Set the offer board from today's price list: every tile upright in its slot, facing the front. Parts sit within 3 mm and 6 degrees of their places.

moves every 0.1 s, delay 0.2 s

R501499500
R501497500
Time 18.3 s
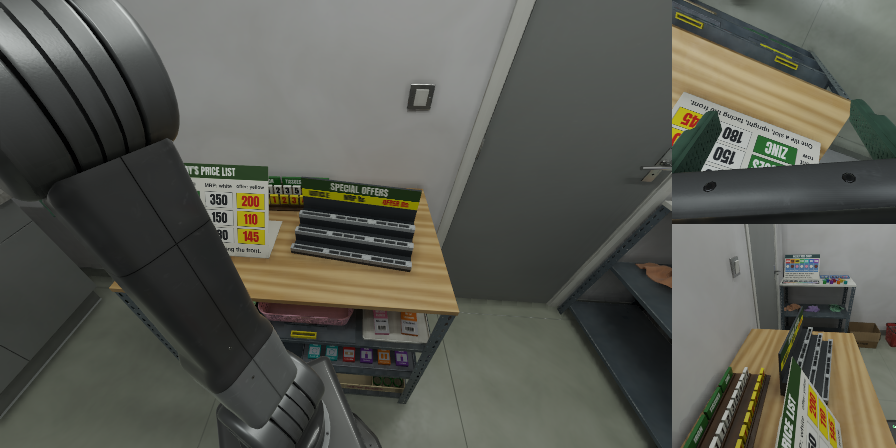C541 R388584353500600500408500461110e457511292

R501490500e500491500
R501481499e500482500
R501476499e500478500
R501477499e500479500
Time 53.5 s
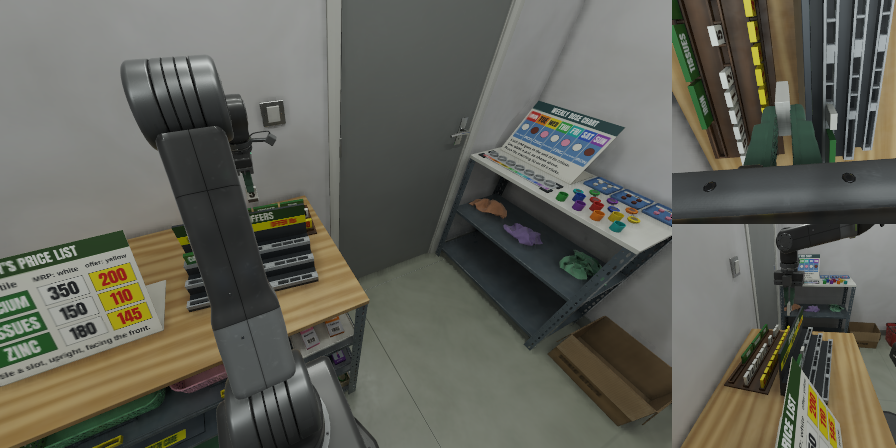C541 R433616420500600501527501404011e452525334

R490547474
R494553484
R498549491
R500539496
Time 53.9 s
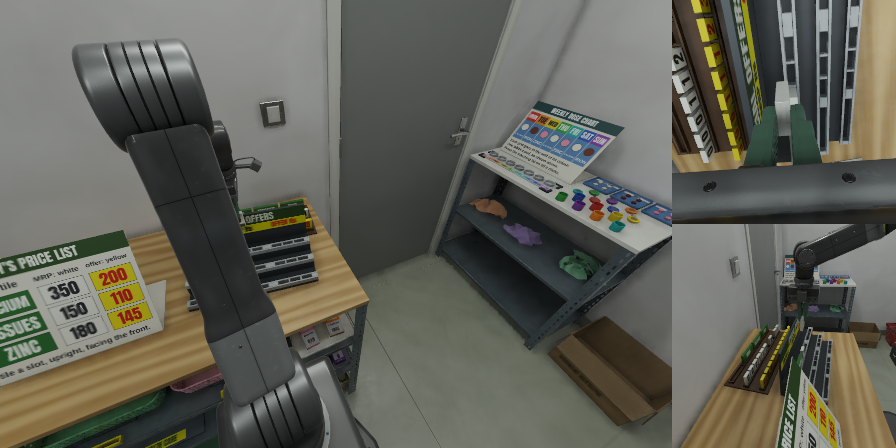C541 R426629403500600500527500404011e449522327

R500526498
R500515499
R501506499
R501501499
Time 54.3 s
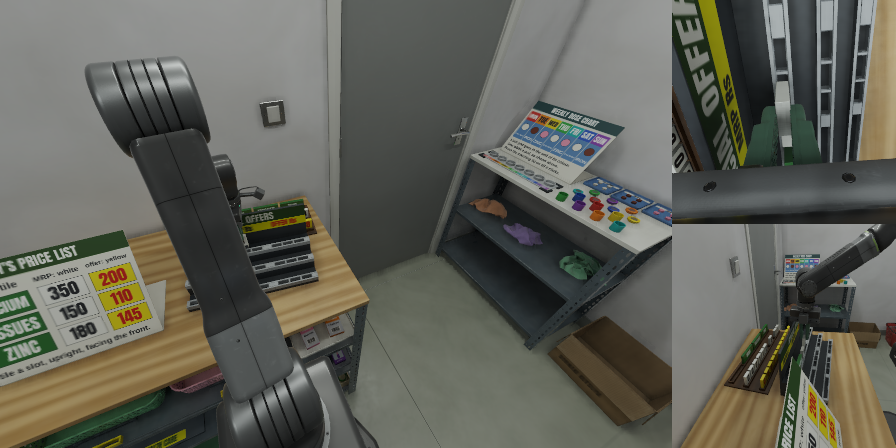C541 R426647400500600500527500404011e445527333

hold
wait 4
R501499500
hold
hold
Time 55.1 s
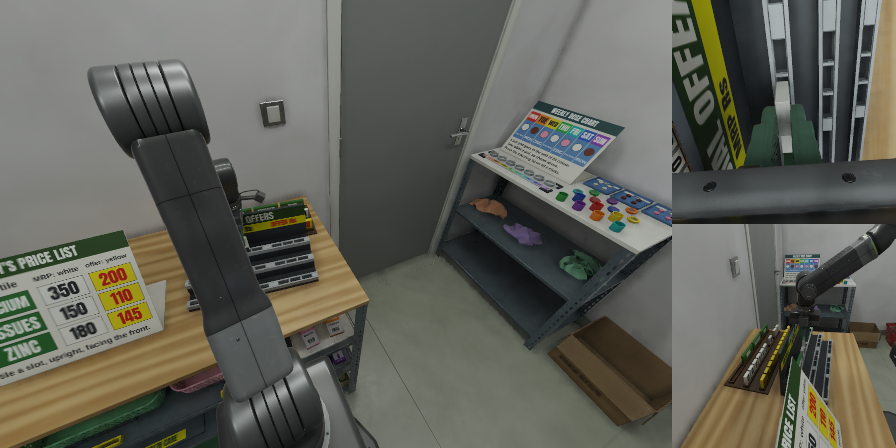C541 R426648400500600500527500404011e444528334

hold
R501501499499500500500
R501503499
R500504499
R500505499
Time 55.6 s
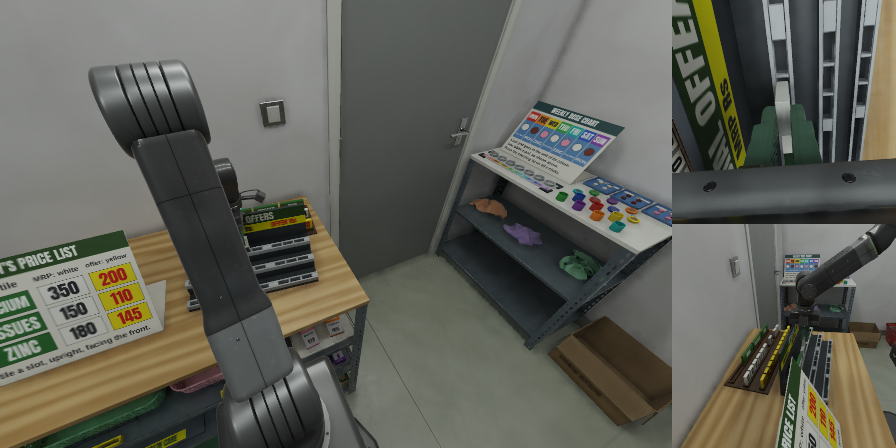C541 R426649401500600499527499404011e444528335

R501506499
R501507499
R501507499
R500506499
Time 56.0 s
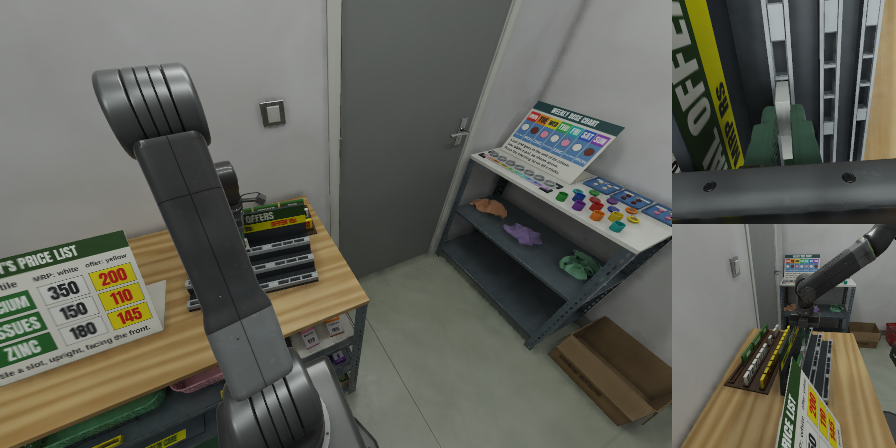C541 R426651400500600499527499404011e444529336

R500503499
hold
hold
R501499500500500500515
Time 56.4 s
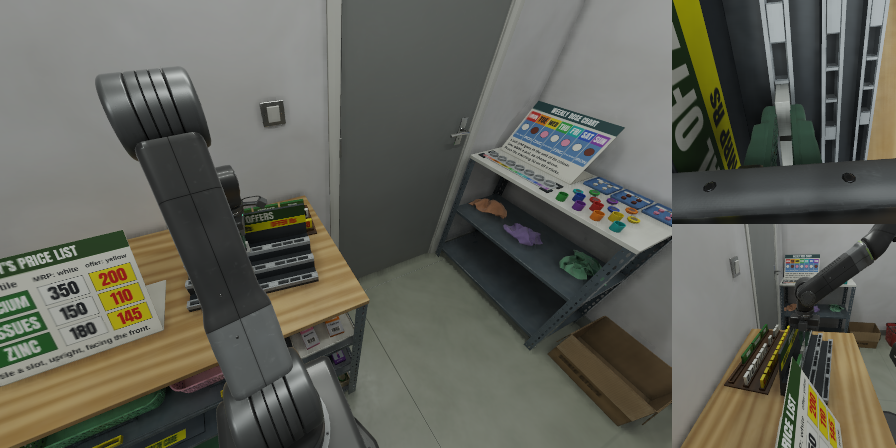C541 R426654400500600499527499404011e443530337

hold
hold
hold
hold
hold
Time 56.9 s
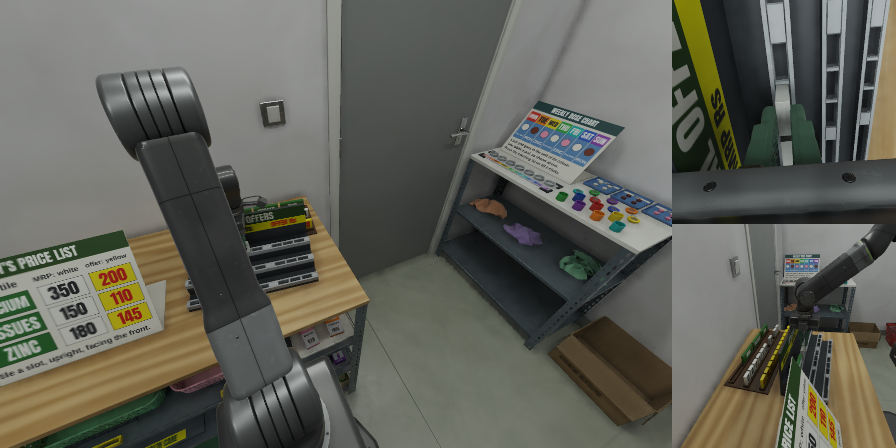C541 R426654401500600499527499404011e443530337

R500498499
R500492499
R500482499
R499467500
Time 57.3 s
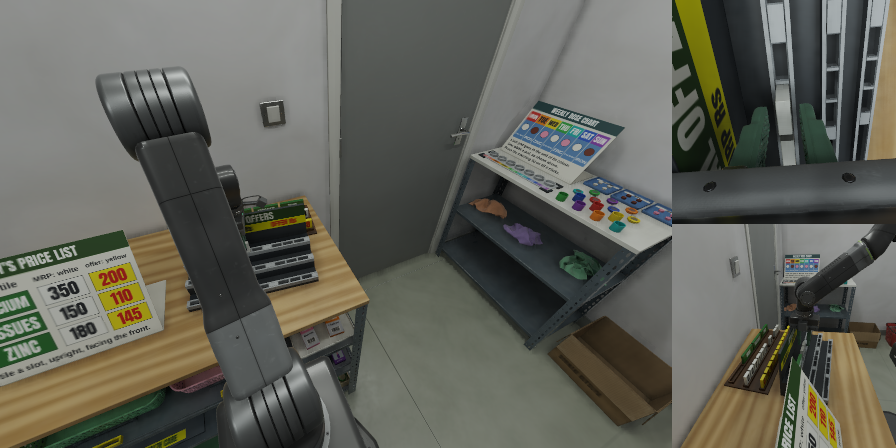C541 R426653401500600499527499404026e443530337

R496454503
R490448508
R483450514
R474465522
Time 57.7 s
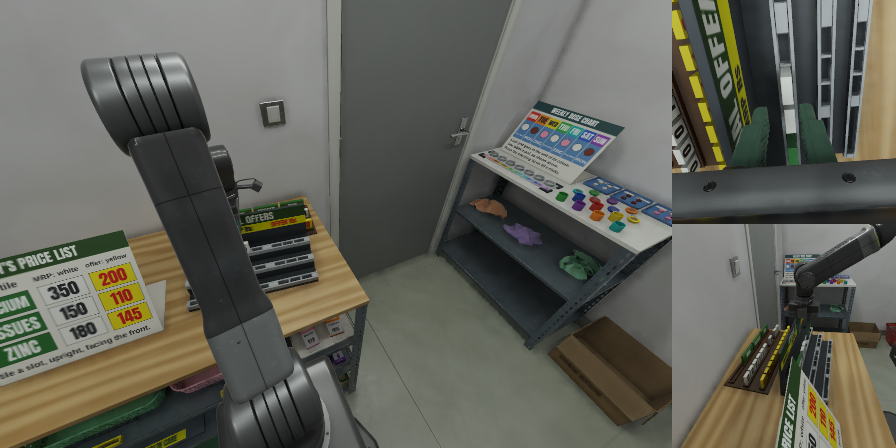C541 R424637402500600499527499404026e446525331

R465483529
R459500534
R456511536
R457521535501499500500
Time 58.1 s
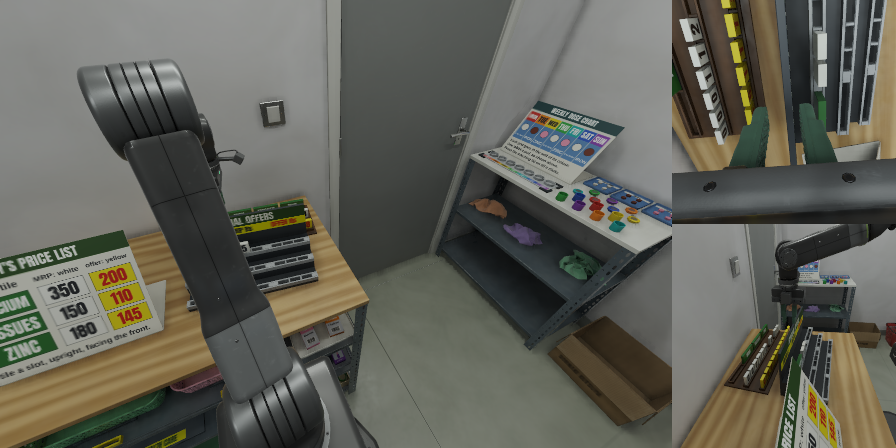C541 R411625413500600499527499404026e443527333

R460528533
R464536530
R468543526
R475548521501500501500
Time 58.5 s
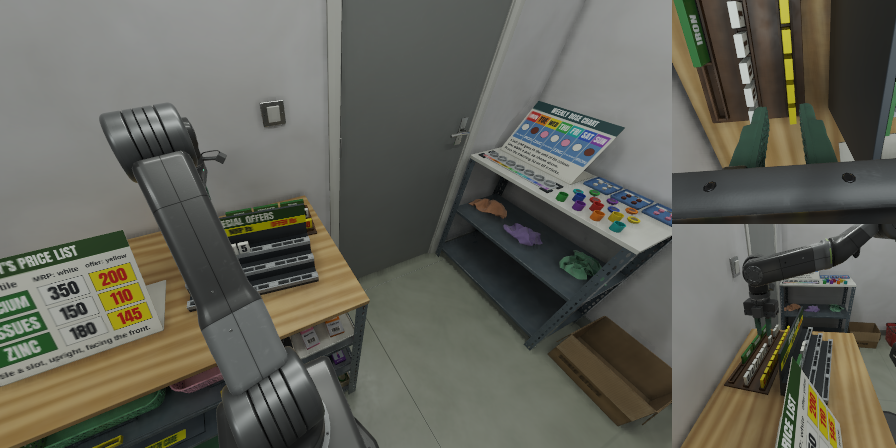C541 R391637430501600499527499404026e427549350

R482550515
R489545509
R494537505
R498525502
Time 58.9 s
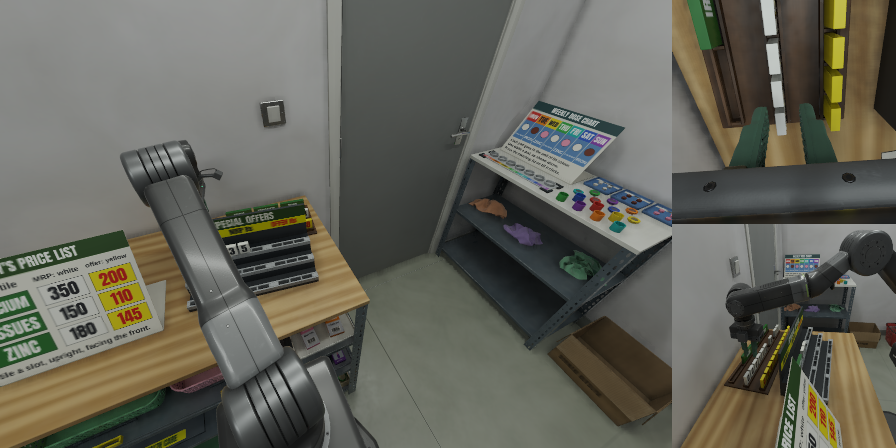C541 R383656437500600499527499404026e420563358

R500515500
R501506499
hold
hold
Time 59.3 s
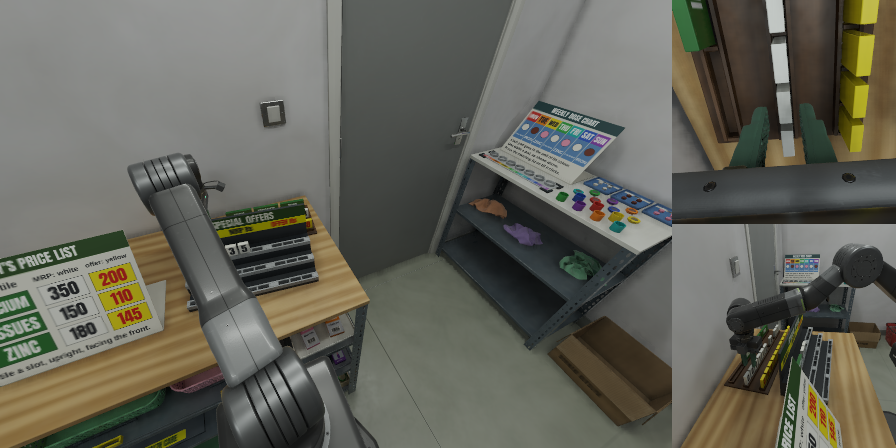C541 R382666439500600500527500404026e418571361

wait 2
R501504499
R501509499
R501509499
R501506499500500500474
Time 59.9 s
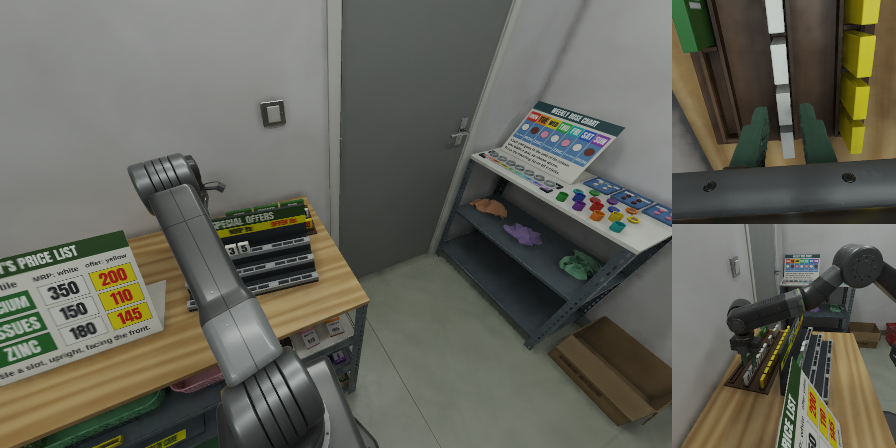C541 R382667439500600500527500404026e418571361

R501503499
hold
hold
hold
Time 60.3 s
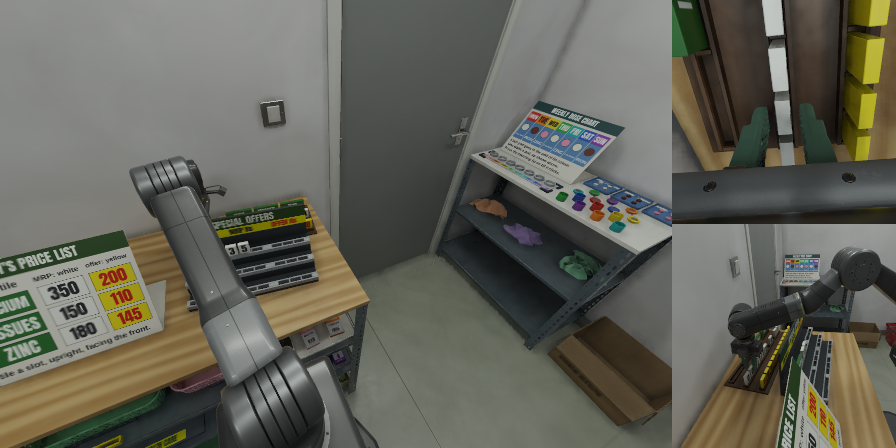C541 R382670438500600500527500404026e417573361

hold
R501498499
R501491499
R501481499
R501464499
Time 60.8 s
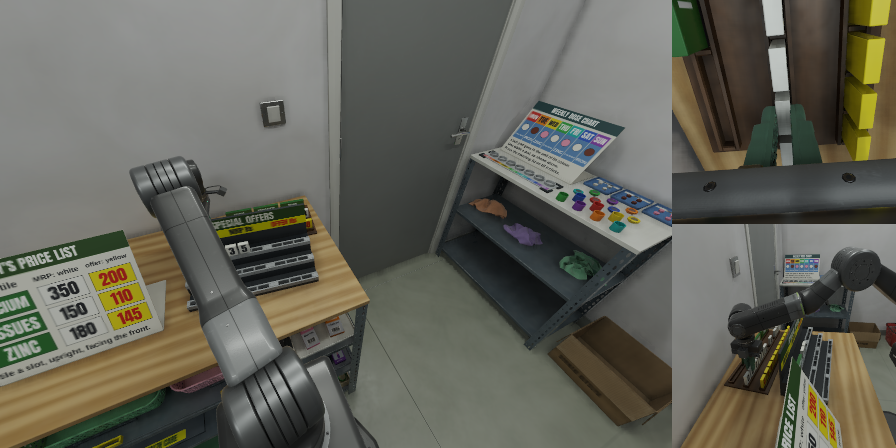C541 R382670438500600500527500404011e417573361

R502449499
R508441495
R515440491
R523443485
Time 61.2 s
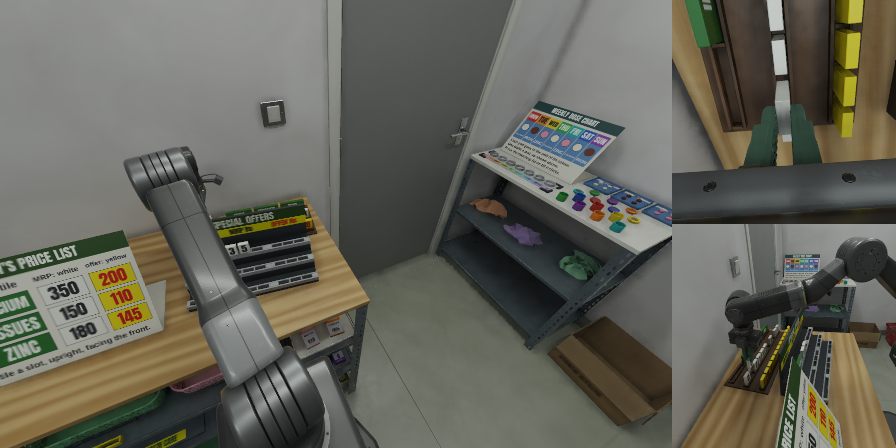C541 R382655438500600500527500404011e419566358

R530448480
R538454475
R544461472
R548470469
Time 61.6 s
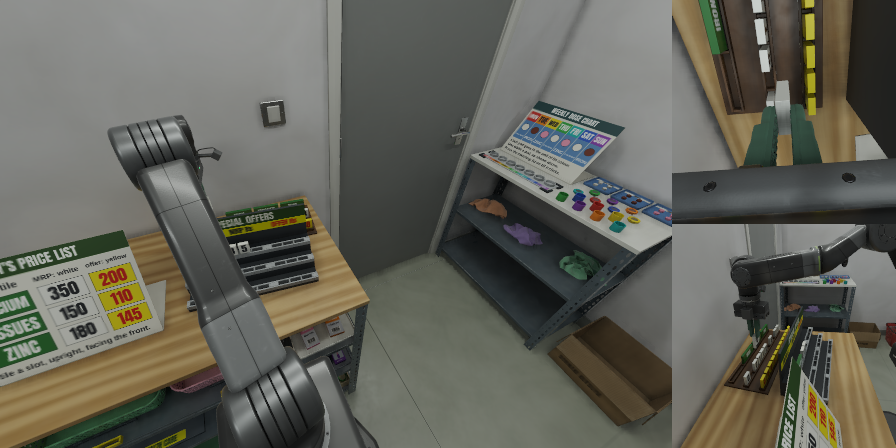C541 R391631432500600500527500404011e428548350

R550479467
R552488466500501500500
R552497467
R546514470
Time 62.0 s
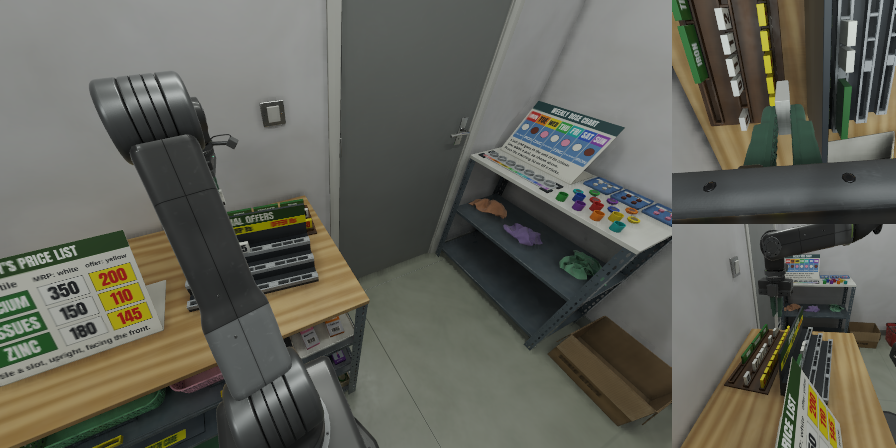C541 R411617419500600500527500404011e442529336

R536531476
R524546484
R515553490
R508550494
